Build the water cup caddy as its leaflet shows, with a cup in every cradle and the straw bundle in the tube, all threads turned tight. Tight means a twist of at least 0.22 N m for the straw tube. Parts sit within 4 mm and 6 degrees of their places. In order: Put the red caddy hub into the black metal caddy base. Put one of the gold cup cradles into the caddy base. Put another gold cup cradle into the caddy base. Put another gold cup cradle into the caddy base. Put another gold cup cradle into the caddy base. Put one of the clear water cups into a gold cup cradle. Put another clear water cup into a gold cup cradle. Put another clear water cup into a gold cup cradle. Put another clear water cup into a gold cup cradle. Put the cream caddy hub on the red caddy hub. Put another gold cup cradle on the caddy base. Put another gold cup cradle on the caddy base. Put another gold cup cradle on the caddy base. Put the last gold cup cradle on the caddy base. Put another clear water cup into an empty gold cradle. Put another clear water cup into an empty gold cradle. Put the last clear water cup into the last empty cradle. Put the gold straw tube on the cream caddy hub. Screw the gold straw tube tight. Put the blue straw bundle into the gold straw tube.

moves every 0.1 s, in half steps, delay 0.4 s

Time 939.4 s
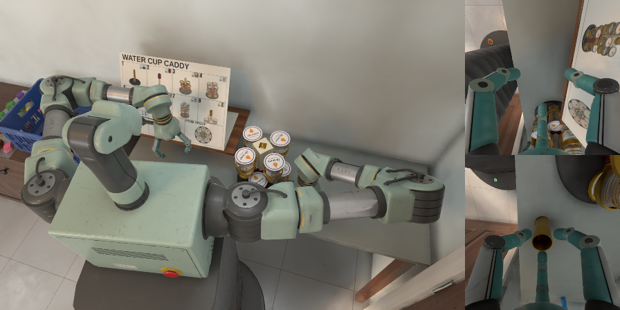C555 R541743374500600500565500576038t500475647i524514647m476514647e587652329 L431717420500600500478500598082t500549646i542476646m457475646e362649421

Rt500518492i480489489m519489489
Ri480489489
Rt500516493i481489490
Ri482489490m517489491
hold
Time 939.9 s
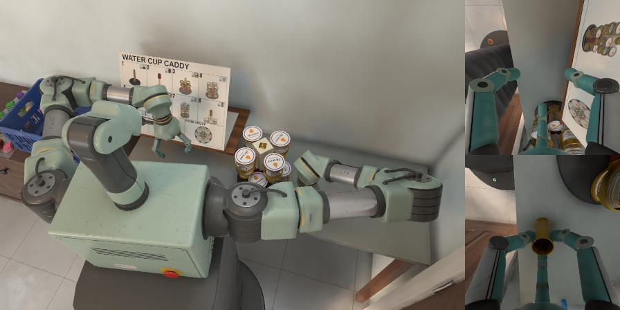C555 R541744374499600500566500576029t500478646i520511646m480512646e587653330 L431717420500600500478500598082t500549646i542476646m457475646e362649421

hold
R498476499500498500500
R498452499500496500500
R497418501500488500500
R497390503500480500500
R493368506500468500500t500517492i480488488m519488489
R491356511500460500500t500519491i477486486m522486487
R486352516500452500500t500521489i475485484m524485485
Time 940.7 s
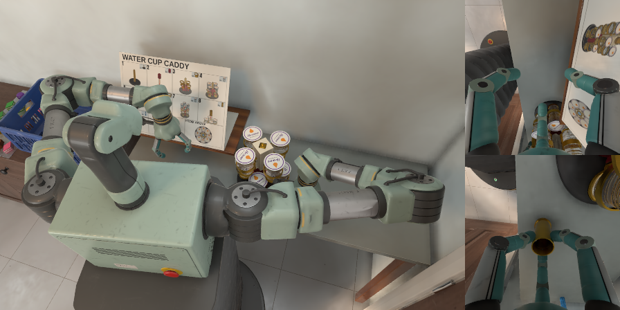C555 R542742374499600500565500576029t500479646i520511646m480512646e587652329 L432717420500600500478500598082t500549646i542476646m457475646e362649421

R484352526501450498500t500522489m525485485e499462526 Le501500503
R477354536499450497500
R472356549498454499500i475485484m525484484
R464366565498466499500
R455378581500478500500
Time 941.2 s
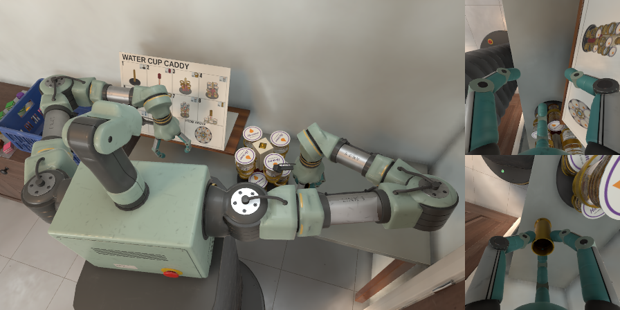C555 R540714376499600500544500590029t500479646i519511646m480512646e588647324 L431717420500600500478500598082t500549646i542476646m457475646e362649421

R446396601500490500500
R437416614e452434632
R434446622
R436476618
R447500593
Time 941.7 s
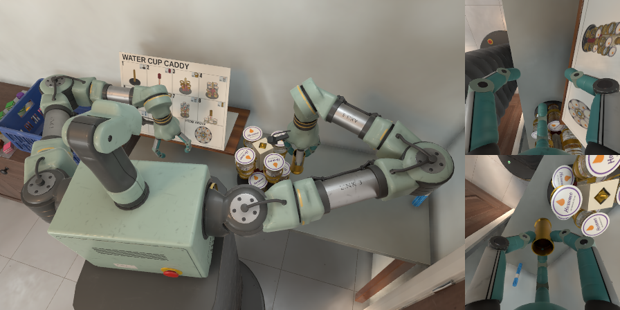C555 R535690387500600500520500598029t500479646i519511646m480511646e586637338 L431717420500600500478500598082t500549646i542476646m457475646e362649421

R459516561
R475516531
hold
hold
hold
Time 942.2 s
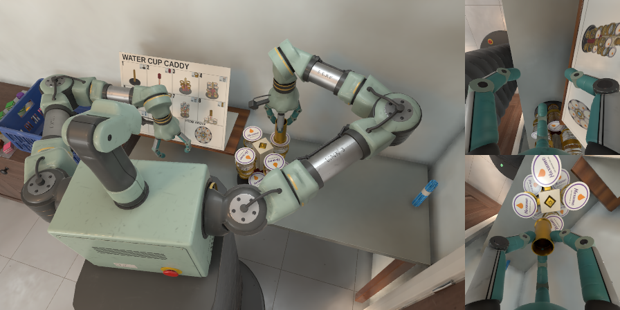C555 R523680411500600499519501598029t500479646i519511646m480511646e576627363 L431717420500600500478500598082t500549646i542476646m457475646e362649421

hold
R489496495
R480498491
R466498487
R459500484
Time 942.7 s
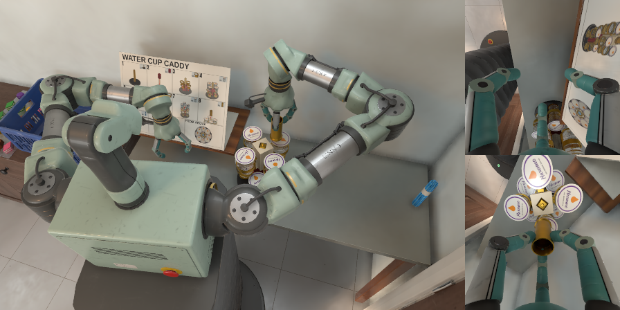C555 R521682414500600500519500598029t500479646i519511646m480511646e573628367 L431717420500600500478500598082t500549646i542476646m457475646e362649421

R452502480
R452504480
R459506484
R473508488
R484508491
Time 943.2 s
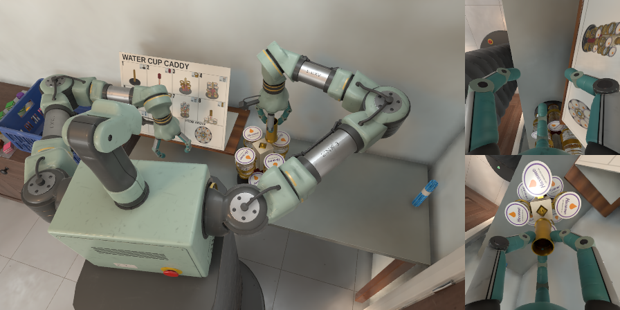C555 R516682413500600500519500598029t500479646i519511646m480511646e572628369 L431717420500600500478500598082t500549646i542476646m457475646e362649421

hold
hold
hold
hold
hold
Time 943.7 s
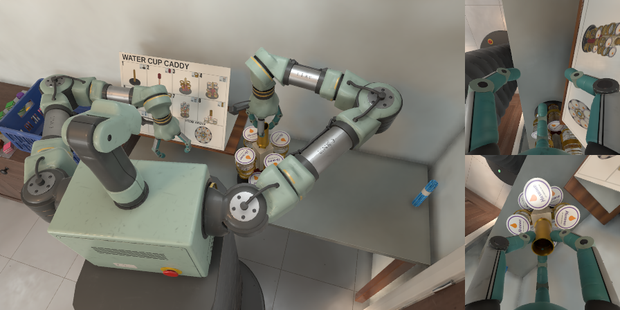C555 R510684410500600500519500598029t500479646i519511646m480511646e570628373 L431717420500600500478500598082t500549646i542476646m457475646e362649421

Ri475484484
R498498499501500498500
R497500497
R497504497
R497508497
R499510497
R498512499
R498512499
R499496497
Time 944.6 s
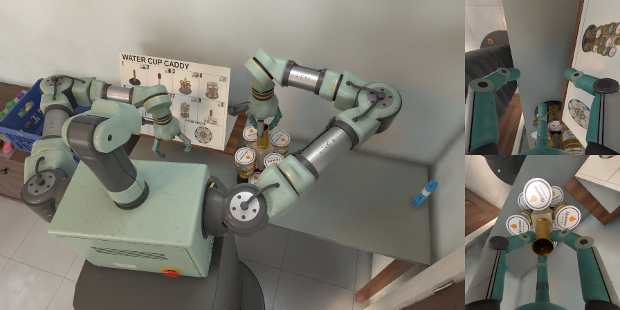C555 R510685410500600500519500598029t500479646i519511646m480511646e569629373 L431717420500600500478500598082t500549646i542476646m457475646e362649421

R496496498i475484484m525483484
hold
hold
hold
hold
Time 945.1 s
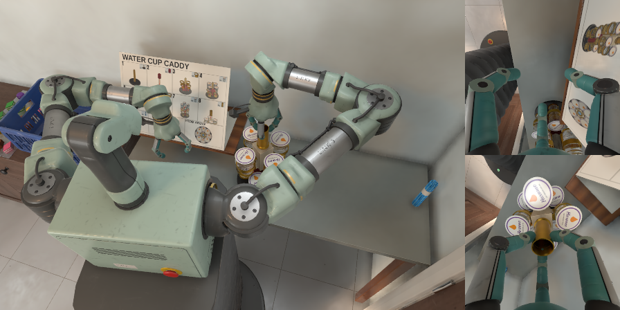C555 R510687410500600500519500598029t500479646i519511646m480511646e570630373 L431717420500600500478500598082t500549646i542476646m457475646e362649421

R496496498500508500500
R496498498500548500500
R498498499500594500500
R498498499501630498500
R498498499501646498500
R500498500501652498500
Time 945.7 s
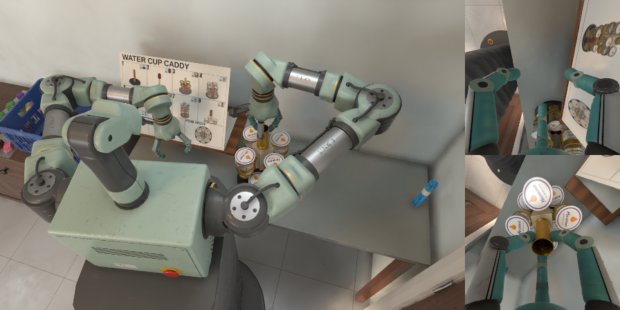C555 R510687410500600500521500598029t500479646i519511646m480511646e570630373 L431717420500600500478500598082t500549646i542476646m457475646e362649421

R500498500500654500500
R500498500500654500500
R500498500500654500500
R501498498501654498500
R501498498501654498500
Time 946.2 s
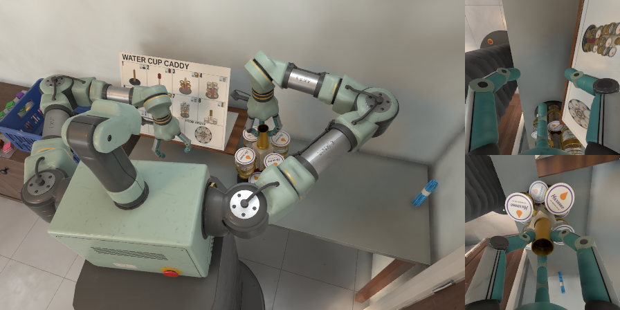C555 R510687410501600499590500544029t500479646i519511646m480511646e570633374 L431717420500600500478500598082t500549646i542476646m457475646e362649421

R501498498501656498500e496536509
R501498498500656500500
R502498496500654500500
R502498496500654500500
R500498496498654499500
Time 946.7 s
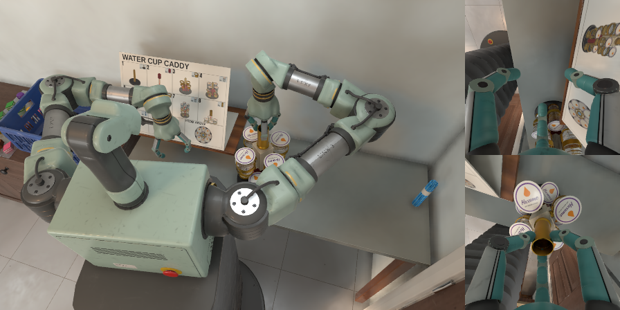C555 R510687410500600500582500443029t500479646i519511646m480511646e570639375 L431717420500600500478500598082t500549646i542476646m457475646e362649421

R500498496498654499500
R500498496498654499500e488540512
R500498496500654500500
R498498495500652500500
R498500495500650500500
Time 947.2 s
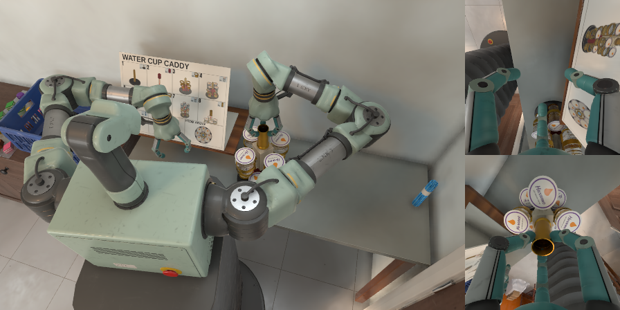C555 R511687410499600500488500401029t500479646i519511646m480511646e569646376 L431717420500600500478500598082t500549646i542476646m457475646e362649421

R497498497500648500500e492516507
R497498497500648500500e496504505
R497498497500646500500e502498501
R497498497500646500500
R497498497499646502500e497506503
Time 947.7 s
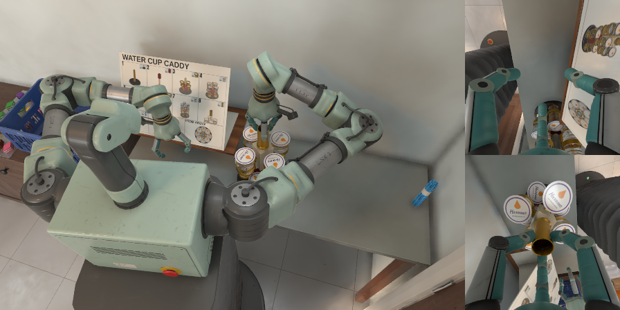C555 R511687410500600500407500462029t500479646i519511646m480511646e568653377 L431717420500600500478500598082t500549646i542476646m457475646e362649421

R496498498499646502500
R496498498500618500500
R496498498500576500500
hold
hold
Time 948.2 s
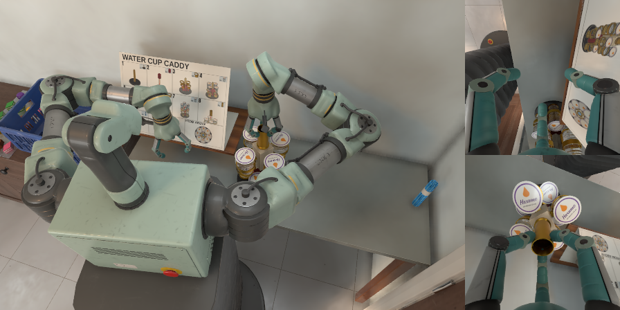C555 R510687410500600501414500550029t500479646i519511646m480511646e567655378 L431717420500600500478500598082t500549646i542476646m457475646e362649421

hold
hold
R497500497t500516493i482488490m518487490
Rt500505499i494496498m506496498
Rt500499500i501500500m499500500
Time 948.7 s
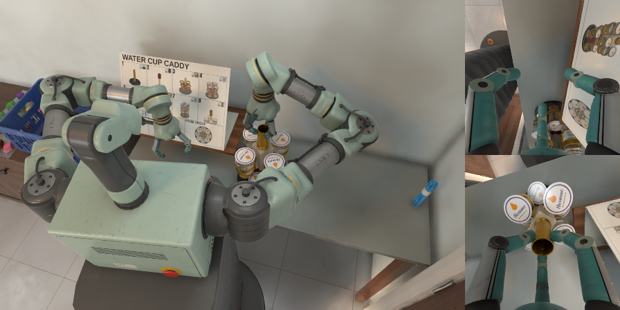C555 R510687410500600500452500587029t500479646i519511646m480511646e566656379 L431717420500600500478500598082t500549646i542476646m457475646e362649421

Rt500498500i502501500m498501500
Rt500497500i503502500m498501500
Rt500495500i504502500m497502500
Rt500490500i508505500m491505500
Rm493505500
Rm496503500
hold
R498496499500490500500
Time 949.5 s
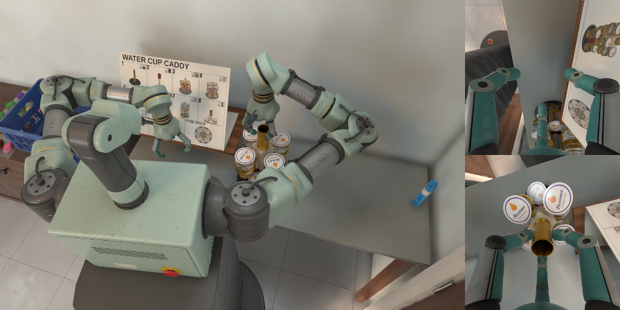C555 R510687410500600500451500587039t500473647i524513646m476513646e566657379 L431717420500600500478500598082t500549646i542476646m457475646e362649421

R500496500500450500500e506474496
R500496500500406500500
R501496498500374500500
R499498497500360500500
R499498497502354501500
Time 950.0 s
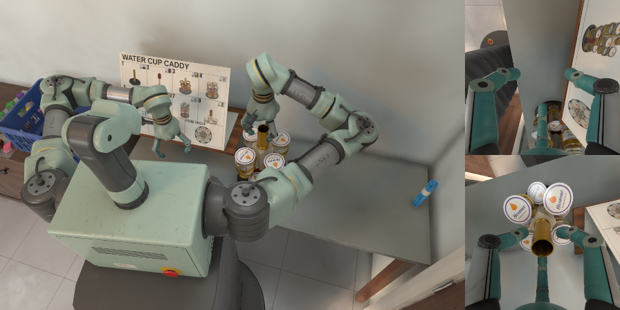C555 R510687410500600500449500586053t500466647i529517646m470517646e566656379 L431717420500600500478500598082t500549646i542476646m457475646e362649421

R499498497502352501500
R499498497500352500500
R498496499500354500500
R498496499500354500500
R498496499500354500500
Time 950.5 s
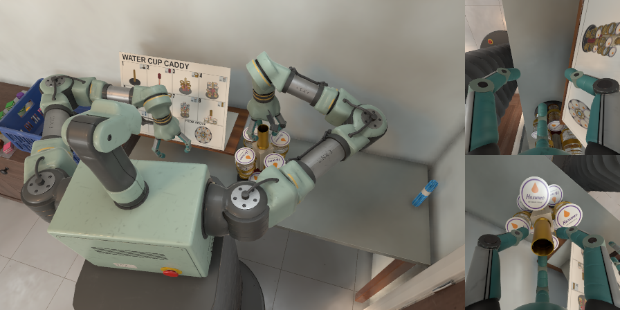C555 R510687410500600500401500515053t500466647i530517646m470517646e568649377 L431717420500600500478500598082t500549646i542476646m457475646e362649421

R498498499500352500500e501476498
R496498498500352500500
R496498498500352500500
R497496497500352500500
R497496497500354500500
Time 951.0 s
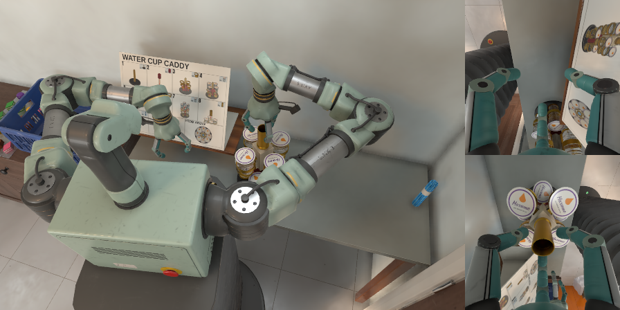C555 R510687410500600500436500423053t500466647i530517646m470517646e570642375 L431717420500600500478500598082t500549646i542476646m457475646e362649421

R499496497500354500500
R497496497500354500500
R499498497502352501500
R497498497499352502500
R499498497500352500500
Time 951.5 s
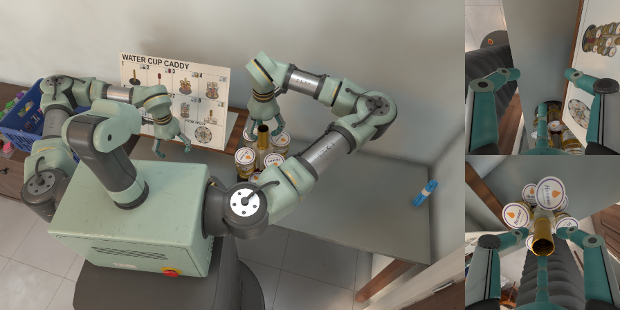C555 R510687410500600499523499403053t500466647i530517646m470517646e570636375 L431717420500600500478500598082t500549646i542476646m457475646e362649421

R497496497500352500500
R497496497500352500500
R497496497500352500500
R499498497500354500500
R499498497500354500500
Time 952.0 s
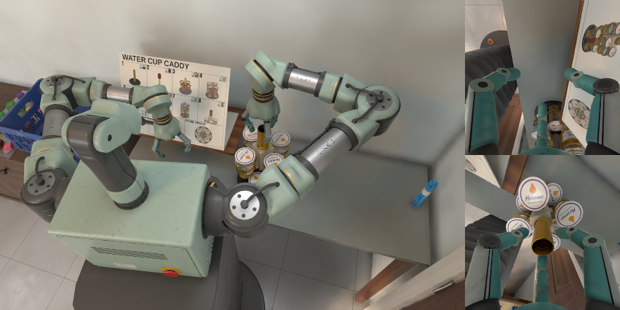C555 R510687410501600499598499479053t500466647i530517646m470517646e570631374 L431717420500600500478500598082t500549646i542476646m457475646e362649421

R499498497500354500500t500505500i496498500m504498500
R499496497500352500500t500512500i490494500m510494500
R499496497500362500500t500512500m510494500
R499498497500402500500t500504499i495497499m505497499
R499498497500456500500t500514493i482490491m518490491
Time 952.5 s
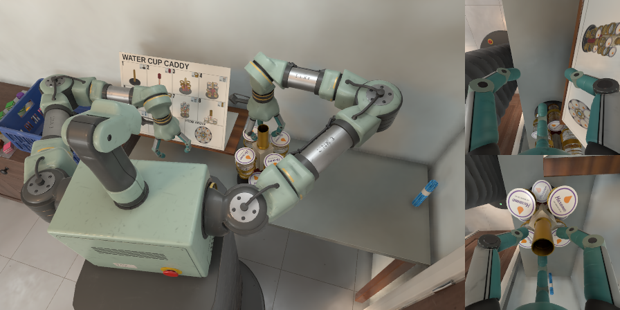C555 R510687410501600500576499565053t500466647i530517646m470517646e569627373 L431717420500600500478500598082t500549646i542476646m457475646e362649421

R499498497500530500500t500525486i470482480m530483480
R496496498500588500500t500531482i464478472m536480472
R496496498500626500500
R496496498500642500500
R496496498500646500500
